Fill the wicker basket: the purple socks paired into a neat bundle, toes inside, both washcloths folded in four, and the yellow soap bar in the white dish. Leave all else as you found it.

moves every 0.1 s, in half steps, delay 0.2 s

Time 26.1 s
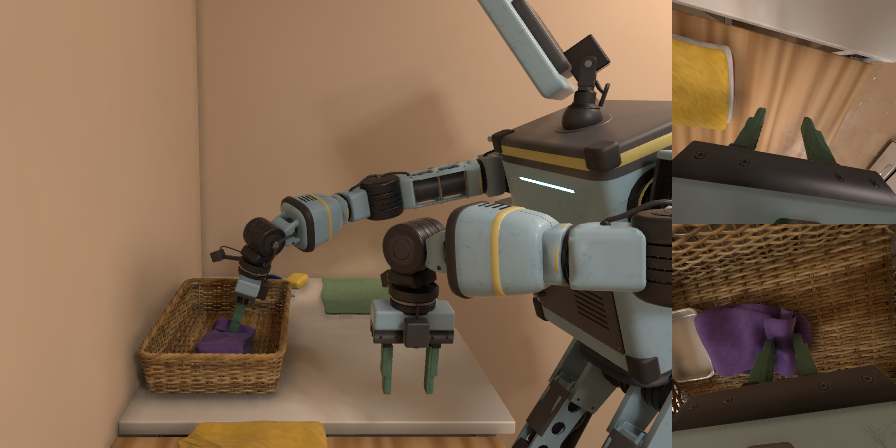C513 R447625532469595498494500600029e529556571 L529602429501600500600499505050e590536386

R516416502
R519400503500498500500
R520408507502494499500e496446541
R519432518504476498503
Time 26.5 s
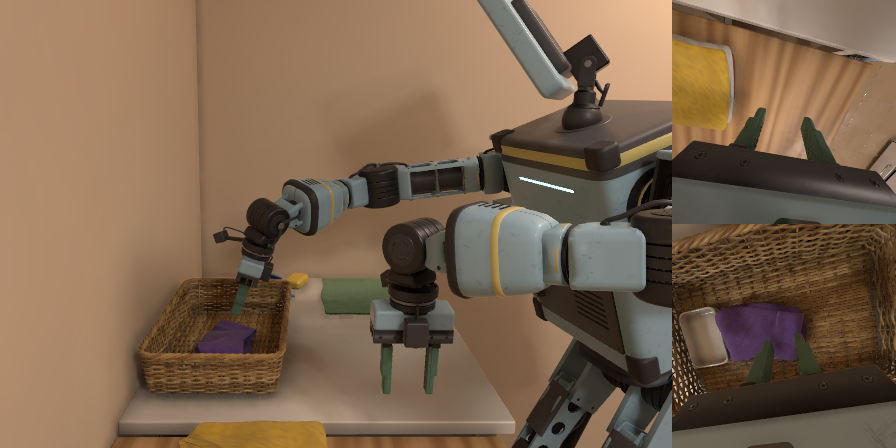C513 R449611532469595498494500600029e527550577 L529602429501600500600499505050e590536386

R516458532507456497505
R513484546510438498500
R514496553510428498500
R516502556510426498500
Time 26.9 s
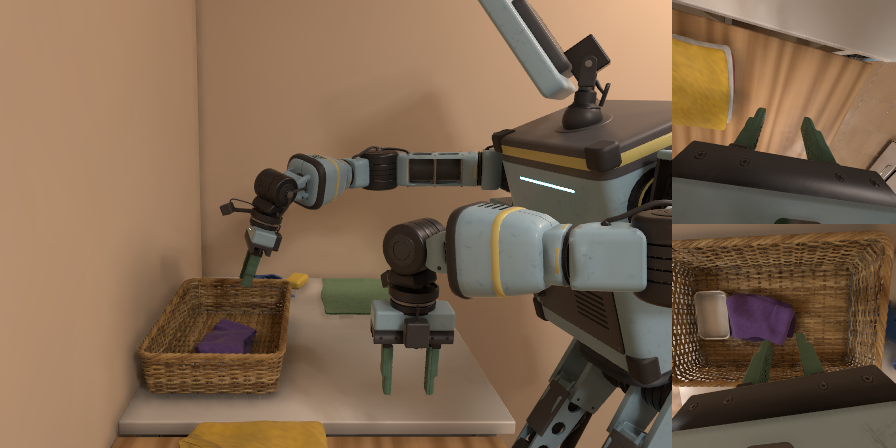C513 R453599537470595495470496595034e527542588 L529602429501600500600499505050e590536386

R515502555513424499505
R514504557513422499500
R516504556512422497500
R514502557513422499500
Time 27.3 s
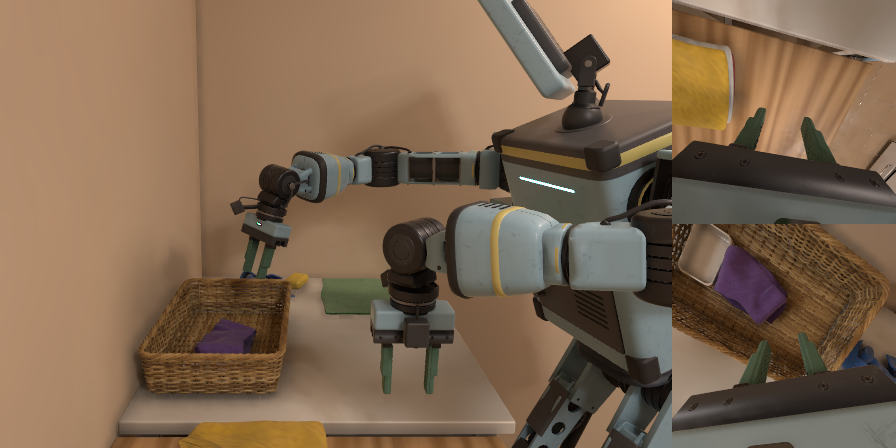C513 R456599549476596488424489564039e530542600 L529602429501600500600499505050e590536386

R514500557513424499504
R516502558513424499500
R516504558513424499503
R514502559513424499500
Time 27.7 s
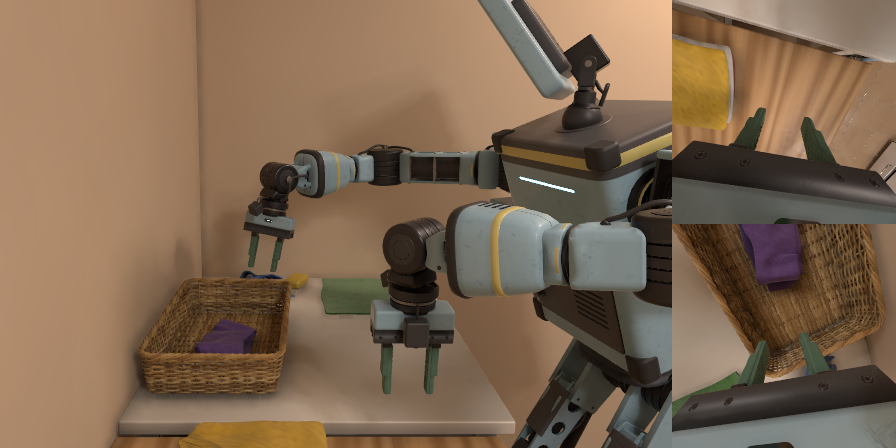C513 R460599562485598486401486510043e533542608 L529602429501600500600499505050e590536386

R514502559512424497500
R515502561512422497500
R514506564513424499505
R515514565511430500500
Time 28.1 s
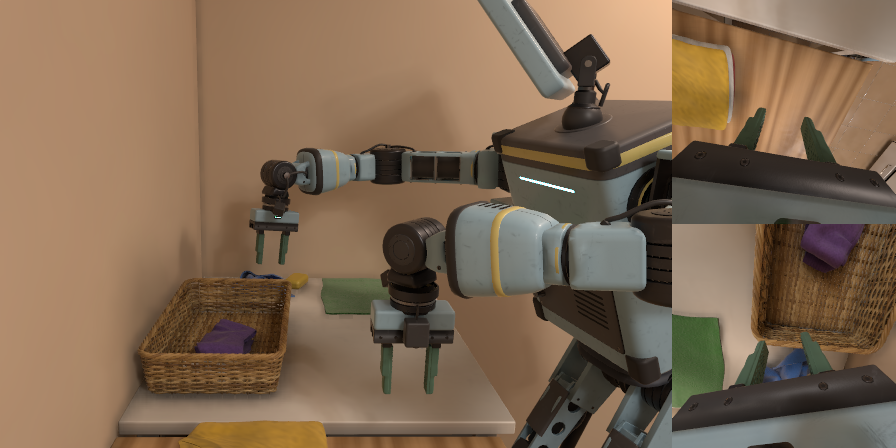C513 R463600575494599489413489453046e536542613 L529602429501600500600499505050e590536386

R517526569510436498500
R517542575508444499500
R518554582508450499504
R517558584508452499500e521512528
